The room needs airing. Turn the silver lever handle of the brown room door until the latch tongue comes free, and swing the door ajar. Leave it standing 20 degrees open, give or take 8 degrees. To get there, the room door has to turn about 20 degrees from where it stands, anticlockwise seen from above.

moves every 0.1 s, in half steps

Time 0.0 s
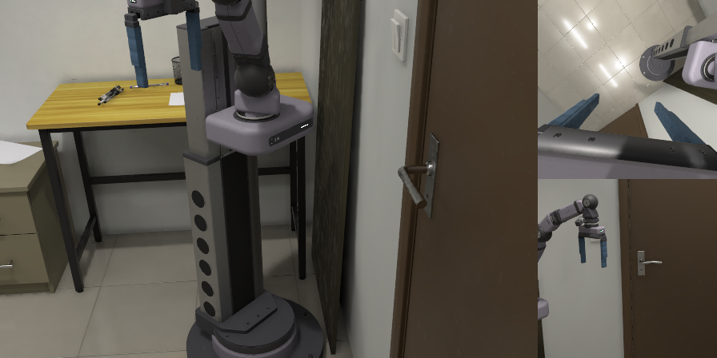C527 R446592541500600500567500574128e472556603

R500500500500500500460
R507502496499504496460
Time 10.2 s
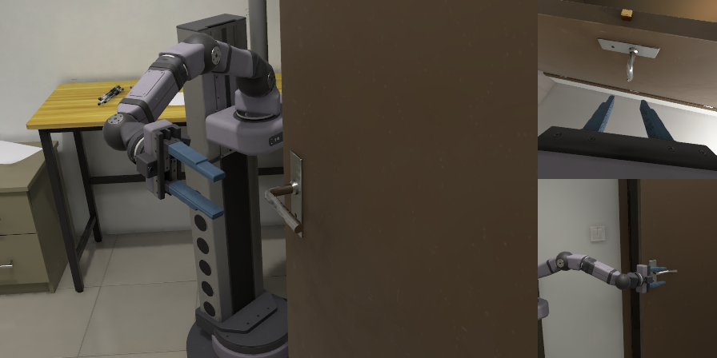C527 R475615456569512428511401494059e458588575

hold
hold
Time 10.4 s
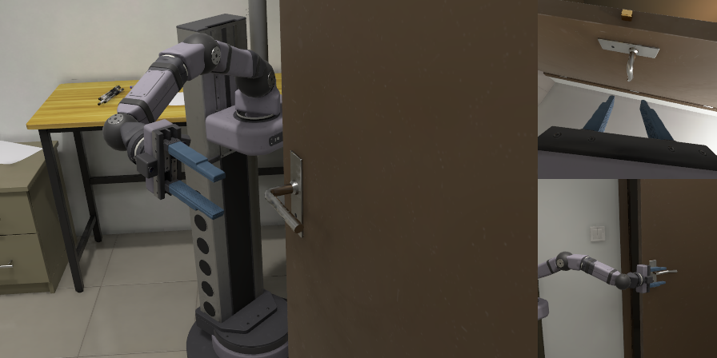C527 R476615456569512428511401494059e458588575

hold
hold
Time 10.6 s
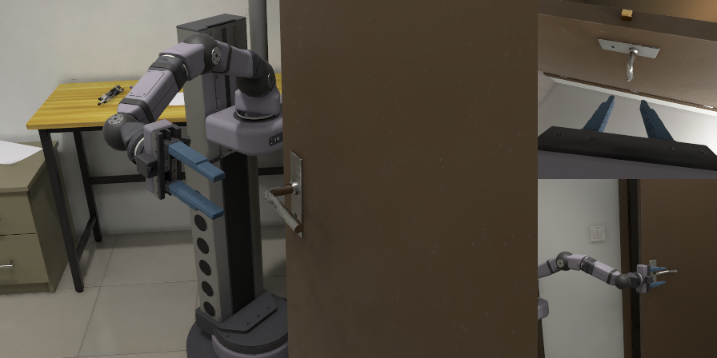C527 R476615456569512428511401494059e458588575

done
